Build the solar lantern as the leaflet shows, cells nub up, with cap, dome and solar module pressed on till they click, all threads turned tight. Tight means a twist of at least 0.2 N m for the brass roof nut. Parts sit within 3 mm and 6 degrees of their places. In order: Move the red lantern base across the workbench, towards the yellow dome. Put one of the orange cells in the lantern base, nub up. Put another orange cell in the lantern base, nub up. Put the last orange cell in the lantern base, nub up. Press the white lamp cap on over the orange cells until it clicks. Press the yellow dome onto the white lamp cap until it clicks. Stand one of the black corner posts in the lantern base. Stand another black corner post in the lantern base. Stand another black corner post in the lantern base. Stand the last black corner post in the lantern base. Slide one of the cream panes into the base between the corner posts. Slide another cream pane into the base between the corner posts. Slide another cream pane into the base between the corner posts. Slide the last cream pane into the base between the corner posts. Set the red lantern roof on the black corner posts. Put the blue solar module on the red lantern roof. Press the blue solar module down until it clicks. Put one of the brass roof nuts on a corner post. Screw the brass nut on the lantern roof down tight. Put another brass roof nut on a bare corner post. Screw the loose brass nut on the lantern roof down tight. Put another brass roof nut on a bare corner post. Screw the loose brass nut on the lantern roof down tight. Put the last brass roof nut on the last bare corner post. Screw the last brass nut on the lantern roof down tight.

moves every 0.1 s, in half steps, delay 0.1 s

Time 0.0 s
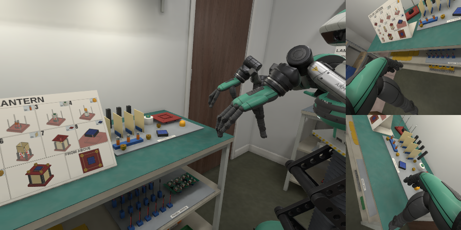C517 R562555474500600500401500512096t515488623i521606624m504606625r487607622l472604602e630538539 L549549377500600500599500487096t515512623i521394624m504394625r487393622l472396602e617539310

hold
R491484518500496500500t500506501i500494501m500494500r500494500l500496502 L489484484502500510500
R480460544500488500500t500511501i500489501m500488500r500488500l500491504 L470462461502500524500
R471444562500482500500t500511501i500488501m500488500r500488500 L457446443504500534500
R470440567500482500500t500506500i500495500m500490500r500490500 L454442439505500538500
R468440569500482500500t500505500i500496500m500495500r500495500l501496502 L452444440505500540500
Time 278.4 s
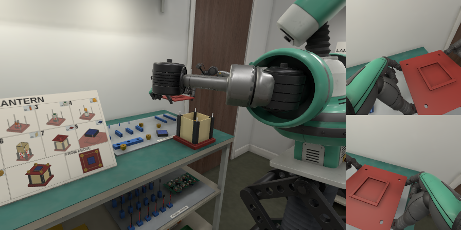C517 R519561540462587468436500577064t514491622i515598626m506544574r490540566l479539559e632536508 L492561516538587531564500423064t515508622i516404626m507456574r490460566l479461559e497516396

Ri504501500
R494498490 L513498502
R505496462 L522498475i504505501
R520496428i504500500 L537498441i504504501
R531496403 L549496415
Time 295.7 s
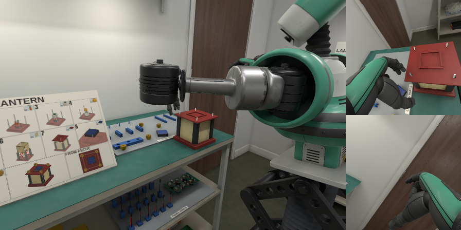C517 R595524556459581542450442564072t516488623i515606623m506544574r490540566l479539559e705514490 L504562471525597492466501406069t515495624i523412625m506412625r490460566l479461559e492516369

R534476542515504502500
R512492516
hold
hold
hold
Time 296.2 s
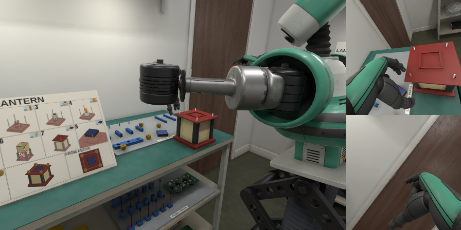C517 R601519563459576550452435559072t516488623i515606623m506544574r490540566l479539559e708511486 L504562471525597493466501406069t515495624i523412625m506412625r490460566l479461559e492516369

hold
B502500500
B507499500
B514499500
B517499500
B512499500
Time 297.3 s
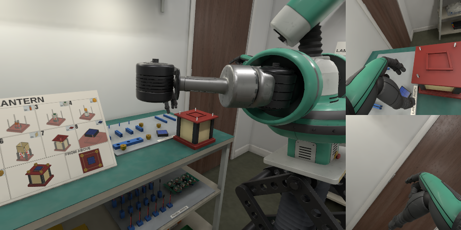C517 R598519567459576550452435559072t516488623i515606623m506544574r490540566l479539559e705511491 L501561475524597493466502406069t515495624i523412625m506412625r490460566l479461559e489516374

hold
hold
hold
hold
hold
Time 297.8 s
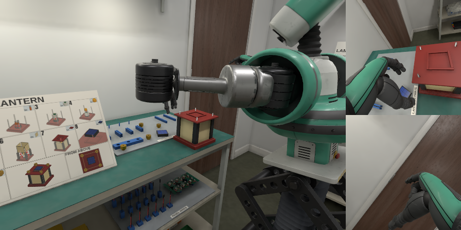C517 R598519568459576550452435559072t516488623i515606623m506544574r490540566l479539559e704511491 L501561476525597493466501406069t515495624i523412625m506412625r490460566l479461559e489516374

hold
L496512505502514503500
L493524509504528507500
L491530512502534508500
L490530515502534508500
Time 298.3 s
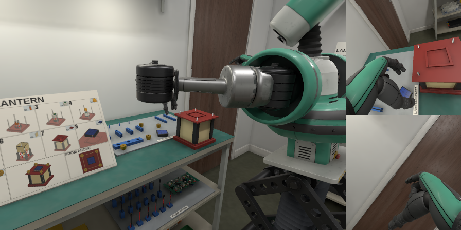C517 R598519568459576550452435559072t516488623i515606623m506544574r490540566l479539559e704511491 L500564476522597492457502410069t515495624i523412625m506412625r490460566l479461559e489517377

L491530512505536509500
L493530511505536509500
L492528510507534508500
L490528511507534508500
L490530511507534508500e508508542
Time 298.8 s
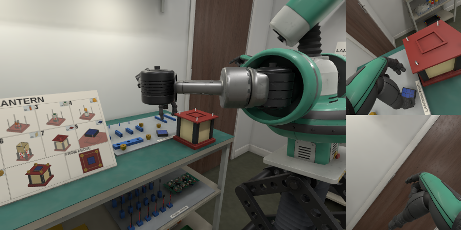C517 R597519568459576550452435559072t516488623i515606623m506544574r490540566l479539559e704511491 L497572480512599490431501428069t515495624i523412625m506412625r490460566l479461559e490521388

L489532513507534508500e511508542
L489532513506534506500e514510543
L491532512508534505500
L490530511508534505500
L490528511509534507500
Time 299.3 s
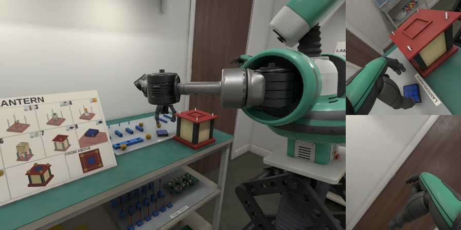C517 R597519568459576550452435559072t516488623i515606623m506544574r490540566l479539559e704512491 L494581483504600495410501456069t515495624i523412625m506412625r490460566l479461559e494525401

L492528510508534505500
L492526510508532505500
L494518506504520502500
L498506501501508502500
hold
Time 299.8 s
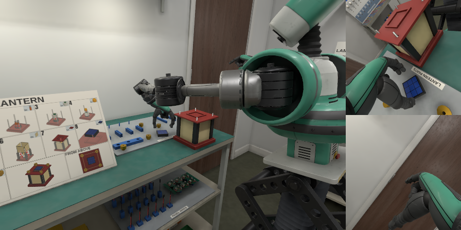C517 R597519568459576550452435559072t516488623i515606623m506544574r490540566l479539559e704512491 L492587486500600500402500479069t515495624i523412625m506412625r490460566l479461559e498528409

hold
hold
hold
L499498503
hold
hold
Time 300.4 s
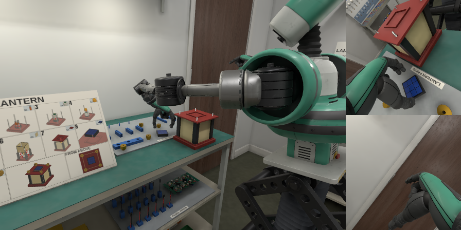C517 R597519568459576550452435559072t516488623i515606623m506544574r490540566l479539559e704512491 L492587486500600500402500479069t515495624i523412625m506412625r490460566l479461559e499527409

hold
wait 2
L496514498
L494528494
L495538496
L496538498
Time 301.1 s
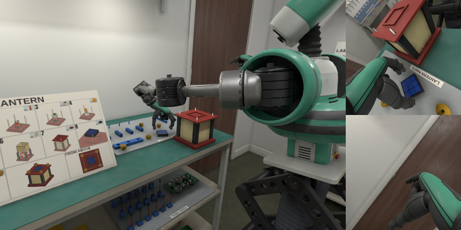C517 R598519568459576550452435559072t516488623i515606623m506544574r490540566l479539559e704512491 L491590486500600500402500479069t515495624i523412625m506412625r490460566l479461559e499529409

L499524498
hold
L500500500
Lt500497500i500503500m500503500
Lt500495500i500505500m500505500
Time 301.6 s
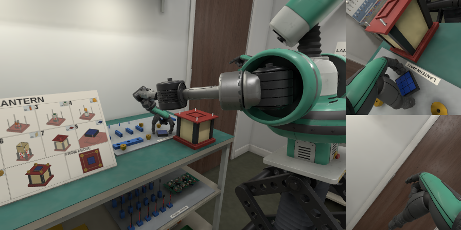C517 R597519568459576550452435559072t516488623i515606623m506544574r490540566l479539559e704512491 L491595485500600500402500479069t515495624i523412625m506412625r490460566l479461559e500531410

Li500505500m500505500
Lt500495500i500505500m500505500
Lt499496500i500505500m500505500
Lt499496500i500505500m500505500
Lt500496500i500505500m500505500
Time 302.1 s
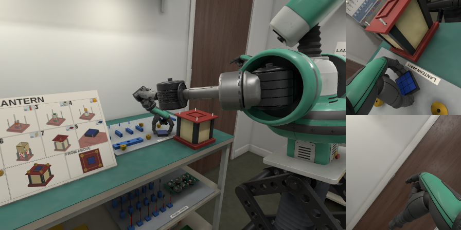C517 R597519568459576550452435559072t516488623i515606623m506544574r490540566l479539559e704512491 L491595485500600500402500479055t515489624i523419625m506419625r490460566l479461559e500531411

Lt500501500i500505500m500505500
Lt500496500i500501500m500501500
Lt501488499i500504500m500503499r500500498l500500498
Lt501479497i500506499m500506498r500500497l501500497
Lt501479497i499509499m500509498
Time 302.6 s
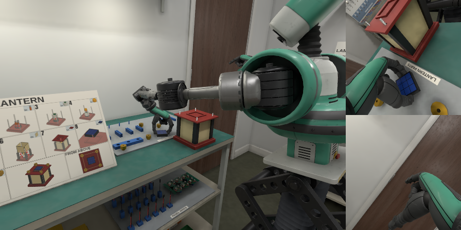C517 R597519568459576550452435559072t516488623i515606623m506544574r490540566l479539559e704512491 L491595485500600500402500479050t515487624i524422626m506422625r490460565l478461558e500531411

Lt501479496i499512498m500511497r500500497l501499497
Lm499512497r500500497
Ll500500498
Lr500500497l500500498
hold
Lt502478497r500499497l500499498
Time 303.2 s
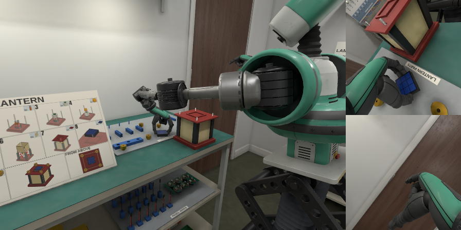C517 R597519568459576550452435559072t516488623i515606623m506544574r490540566l479539559e704512491 L491595485500600500402500479049t515486624i524423625m506423625r491460559l479460553e500531411

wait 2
Lr499499499l500499499
hold
L502476499
L503436498502498499500r500499499l500499499e483466480
L506404499
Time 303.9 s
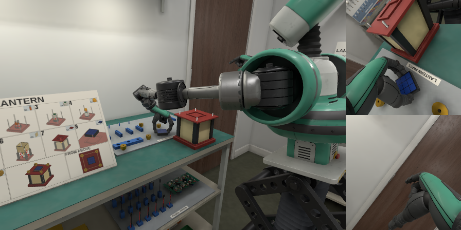C517 R597519568459576550452435559072t516488623i515606623m506544574r490540566l479539559e704511491 L491590485500600500402500479049t515486624i524423625m506423625r490458557l478458551e498528409

L510394497500498500500
L511394496500498500500
L511392496500496500500e488454484
L525404492499492498500e487458470
L552424486499484498500e481470453
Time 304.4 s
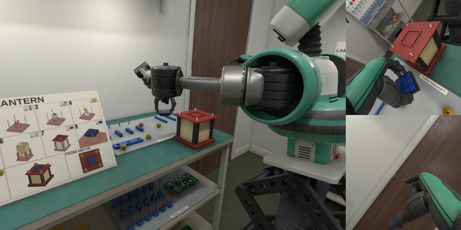C517 R597519568459576550452435559072t516488623i515606623m506544574r490540566l479539559e704511491 L494562484499600501403500475049t515486624i524423625m506423625r490458556l478458551e495517402

L573452478499474498500e477484434
L585474475499468498500e480490423
L594492470499466498500
L601500470499466498500
L601508470501466497500
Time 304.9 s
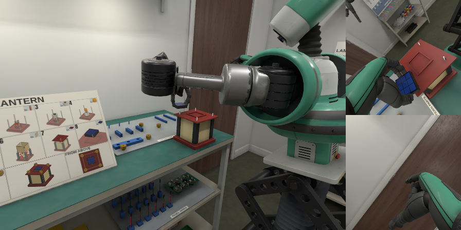C517 R597519568459576550452435559072t516488623i515606623m506544574r490540566l479539559e704511491 L514556478499600500412499453049t515486624i524423625m506423625r490458556l478458551e490514388

L593520473501468497500
L568522481501476497500e498496469
L533512490
hold
hold
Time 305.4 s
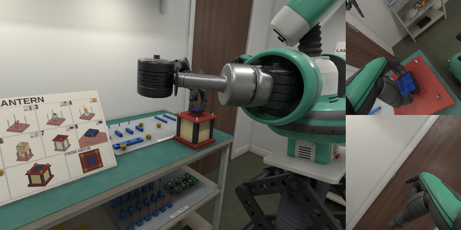C517 R598519568459576550452435559072t516488623i515606623m506544574r490540566l479539559e704511491 L531559473500600500423500436049t515486624i524423625m506423625r490458556l478458551e489513378

hold
hold
hold
Lt500478496m500510498r500499500
hold
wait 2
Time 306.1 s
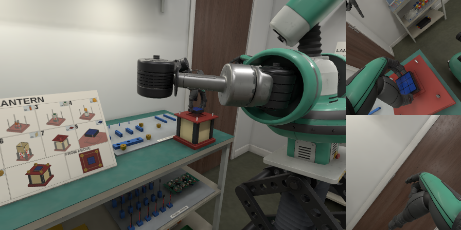C517 R597519568459576550452435559072t516488623i515606623m506544574r490540566l479539559e704511491 L531559473500600500423500436049t514486624i524423625m506422625r490457556l478458551e489513378

hold
hold
hold
Lt503479496m500511497
hold
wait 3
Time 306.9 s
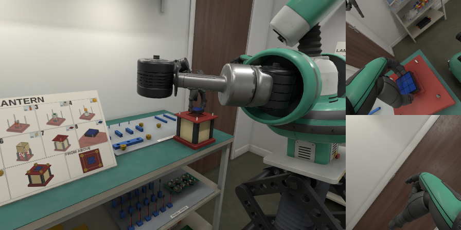C517 R597519568459576550452435559072t516488623i515606623m506544574r490540566l479539559e704511491 L531559473500600500423500436049t515486624i524423625m507422625r490457556l478458551e489513378

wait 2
L501500502
L501502502
L501506502501500502500
L501506502
L501506502
L501506502
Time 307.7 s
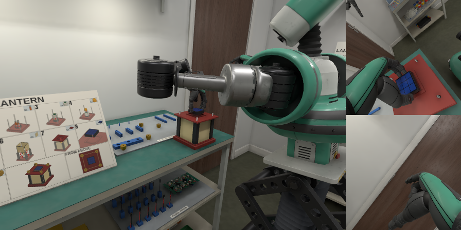C517 R597519568459576550452435559072t516488623i515606623m506544574r490540566l479539559e704511491 L531561473500600501423500436049t515486624i524423625m507422625r490457556l478458551e489514378

L500508500
L500508500
L500510500
L500510500
L499508498
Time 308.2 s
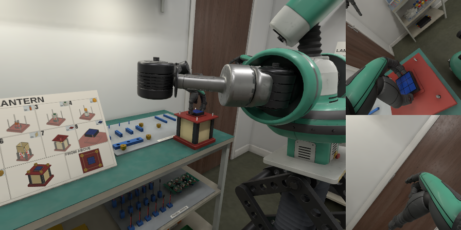C517 R597519568459576550452435559072t516488623i515606623m506544574r490540566l479539559e704511491 L531563474500600501423500436049t515486624i524422625m507422625r490457556l478458551e489515379

L499504498
hold
hold
hold
hold
L500500500
hold
hold
hold
L500500500
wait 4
Lt500489499i499506499m500505499
L499502498t500499500i500501500m500501500
L499504498t500501500i500499500m500499500
Lt500501500i500498500m500498500
Lt500502500i500498500m500498500
Lt500503500i500497500m500497500
Lt500504500i500497500m500495500
hold
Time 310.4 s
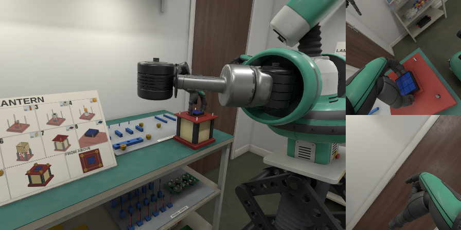C517 R598519568459576550452435559072t516488623i515606623m506544574r490540566l479539559e704511491 L531563474500600501423501436055t515489624i524419625m507420625r490457556l478458551e489515378

R500500500 Lt500501500m500495501
Lm500496501
Li500499500
L500498500m500501500r500501501l500500501
hold
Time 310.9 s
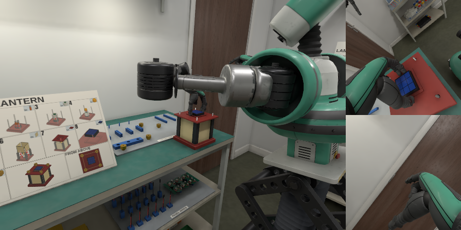C517 R597519568459576550452435559072t516488623i515606623m506544574r490540566l479539559e704511491 L531564474500600501423500436061t515492624i524417625m507415625r490457557l478458551e489515378

Li500499500r500500501
L500490500
L500476500t500499500r500500502l501502502
L500472500t500494500i500506500m500506500r500502509l501503508
L500484500t500488500i500512500m500511500
Lt500488500i500512500m500512500
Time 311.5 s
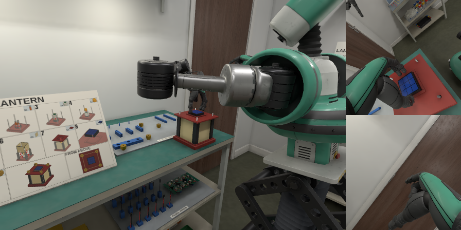C517 R597519568459576550452435559072t516488623i515606623m506544574r490540566l479539559e704511491 L531559474500600501423500436055t515489624i524419625m507419625r490459563l479461557e489514378

Lt500489500i500505500m500505500
Lt500497500i500504500m500505500
Lt500498500i500503500
Li500502500m500502500
Lt500492498i499504499m500504498r500500498l500500499
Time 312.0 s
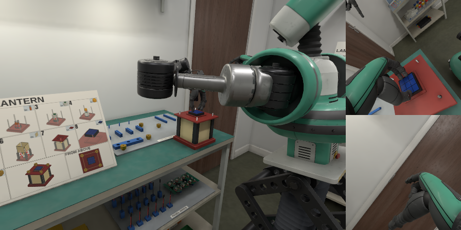C517 R597519568459576550452435559072t516488623i515606623m506544574r490540566l479539559e704511491 L531559474500600501423500436033t515478624i524430625m506430625r490459566l479461560e489514379

Lt500499500i500501500m500501500r500501500l501500500
Lt500494499i500504499m500504499r500500499l500500499
Lt500502501i500499501m500498501r500500501l500500501
hold
hold
hold
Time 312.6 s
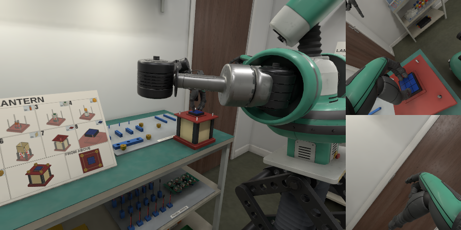C517 R597519568459576550452435559072t516488623i515606623m506544574r490540566l479539559e704511491 L531559474500600501423500436028t515474624i523432626m506431625r490460566l478461560e489514379

hold
L500500500
hold
hold
hold
L502500499
hold
L502500499
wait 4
L499502498
L499506498
L500510500
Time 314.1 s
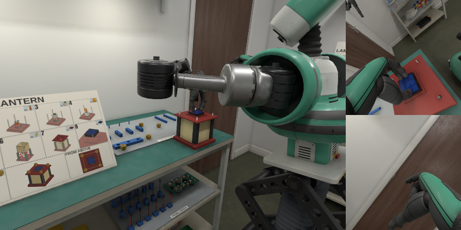C517 R597519568459576550452435559072t516488623i515606623m506544574r490540566l479539559e704511491 L531560473500600501423500436030t515475624i523431626m507430625r490460566l478461560e489514378

L500512500
L500516500
L500520500i501499499
L500524500
L499526498
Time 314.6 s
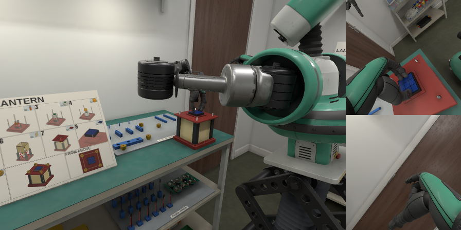C517 R598519568459576550452435559072t516488623i515606623m506544574r490540566l479539559e704511491 L531561474499600501423500436030t515476624i524431625m506430625r490460566l478461560e489515378

L499528498
L498500501t500499500i499500500m500501499l500500499
Lt500494499i499502500m500504499r500500498l500500498
Lt501490498i499505500m500506499r500500497l501500497
Lt501489498i500505499m500505499
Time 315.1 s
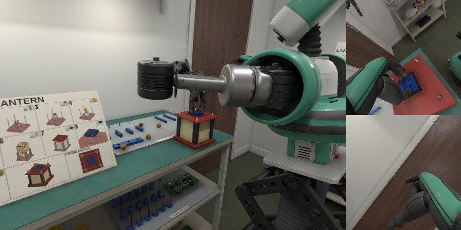C517 R597520568459576550452435559072t516488623i515606623m506544574r490540566l479539559e704511491 L531561474499600500423500436023t515471623i523433625m506434624r490460564l479461558e489515379

Li500504499r500500497l501499497
L502500499i500503499r500500497
Lt499511502i500495501m500495501r500500502l500500502
Lm500494502r500500502l500500503
hold
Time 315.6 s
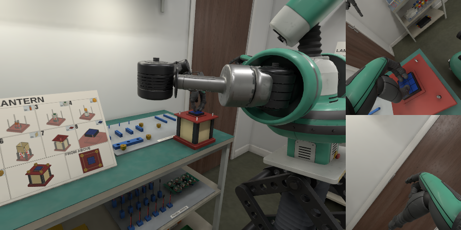C517 R597519568459576550452435559072t516488623i515606623m506544574r490540566l479539559e704511491 L531561474500600501423500436019t516468623i523434624m506434624r490460563l479460557e489515379

Lt499508502r500500502l500500502
hold
Lt500505501l500501501
Lt500505501
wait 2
Lt500505500
hold
Lt500504500
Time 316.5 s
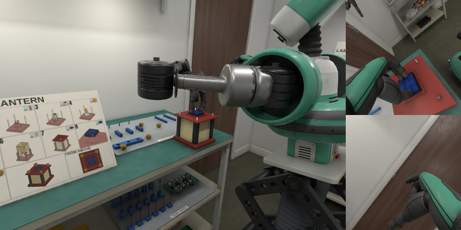C517 R598519568459576550452435559072t516488623i515606623m506544574r490540566l479539559e704511491 L531560474500600501423500436030t515476625i523431625m506430625r490460566l479461560e489515379

hold
hold
hold
Lt500502501
hold
Lt500501501
Lt500501500
hold
hold
Lt500501500
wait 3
L475488496500490500500t500504500i500496501m500497500
L448476494500480500500t500505500
L426478493500474500500t500503500i500497500
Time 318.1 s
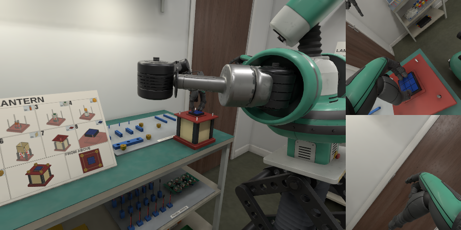C517 R598519568459576550452435559072t516488623i515606623m506544574r490540566l479539559e704511491 L528559473499600501426500432035t515479625i523429626m506429626r490460566l479461560e489514376

L415492494499470498500t500500499
L402502495499466498500t500499500
L394508493500466500500t500499500e502498468
L398520493501468502500e503498473
L411532495501468502500
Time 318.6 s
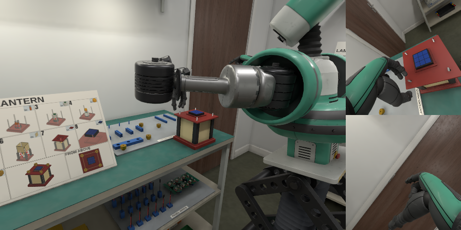C517 R597519568459576550452435559072t516488623i515606623m506544574r490540566l479539559e704511491 L503558472500600500448500415038t515480624i523427625m506428626r490460566l479461560e490514368

L427550494500472500500
L434564495498474501500
L437574496498476501500
L435580497501478502500
L435580497501478502500
